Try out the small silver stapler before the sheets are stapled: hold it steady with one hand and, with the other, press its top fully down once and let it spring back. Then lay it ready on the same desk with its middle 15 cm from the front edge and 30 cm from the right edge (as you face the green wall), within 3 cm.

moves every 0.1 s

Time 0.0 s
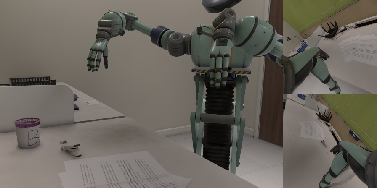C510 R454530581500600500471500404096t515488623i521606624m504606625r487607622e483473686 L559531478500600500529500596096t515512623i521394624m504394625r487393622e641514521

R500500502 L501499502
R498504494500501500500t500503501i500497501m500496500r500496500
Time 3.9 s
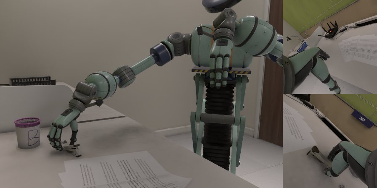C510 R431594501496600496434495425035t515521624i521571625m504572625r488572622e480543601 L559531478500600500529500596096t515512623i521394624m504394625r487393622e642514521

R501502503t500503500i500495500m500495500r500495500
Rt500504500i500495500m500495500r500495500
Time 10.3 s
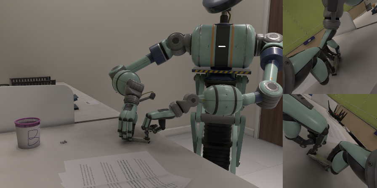C510 R489596529498600495473494404014t515530624i521559626m505559626r488553622e472546636 L507593525464593495592536513000t521456580i517450625m506456574r490460566e629552539

hold
L503518501
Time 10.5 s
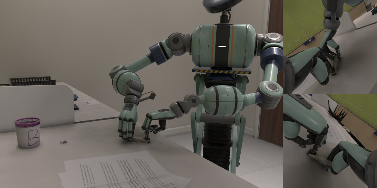C510 R489596529498600495473494404014t515531624i521559626m505559626r488553622e472546636 L507593525463593495592537513000t521456580i517450625m506456574r490460566e629552539

Li500499500
L503515501i500499500
L501503501
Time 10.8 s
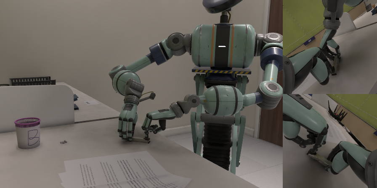C510 R489596529498600494473494404014t515530624i521559626m505559626r488553622e472546636 L507593525463593495592537513000t521456580i517449625m506456574r490460566e629552539

L499488502i501506498
L498473502i501507498
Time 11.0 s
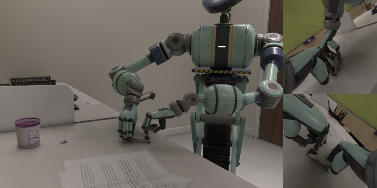C510 R489596528498600495473494404014t515530624i521559626m505559626r488553622e472546636 L507591525465594495593535513000t521456580i517449625m506456574r490460566e629551539

R499499502 L500465502i501507498
R497494505 L507460500i501505498
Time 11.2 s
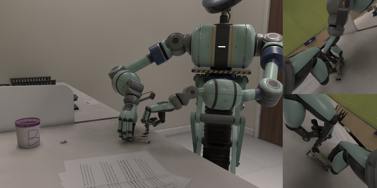C510 R489596528498600495473494404014t515530624i521559626m505559626r488553622e472546636 L507584525466594495593534513000t521456580i518454624m506456574r490460566e628548537

R493489508 L515457499i500499500e511478484
R482490518t502512497 L527459498i499497501
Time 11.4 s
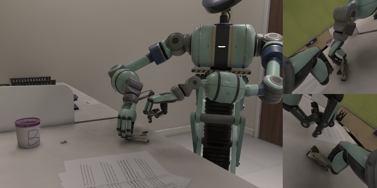C510 R488594529498600495473494404014t515530624i521559626m505559626r488553622e470544638 L509577524466594495593534514000t521456580i518456623m506456574r490460566e631544533

R474495526 L537463497i499496502
R475502525 L543469497
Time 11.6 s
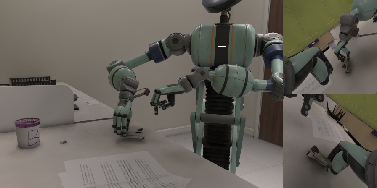C510 R481592535498600495473494404014t516530625i521559626m505559626r488553622e468537644 L518566523466594495593534514000t521456580i517452624m506456574r490460566e639541530

R482507518 L544475496i500501500
R490508510 L538481496i500501500
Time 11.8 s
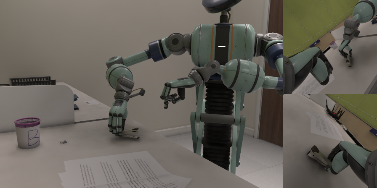C510 R477594539498600494473494404014t516530625i521559626m505559626r488553622e467534647 L528561522466594494593535514000t521456580i517452625m506456574r490460566e648539527

R497507505 L529486498
L516492500
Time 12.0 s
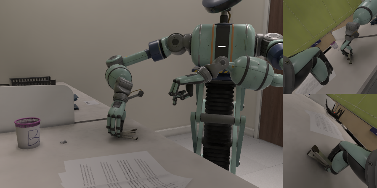C510 R476595539498600495473494404014t516530625i521559626m505559626r488553622e467533648 L533558521466594495593535513000t521456580i517453624m506456574r490460566e654538526

R500501502
R500501502
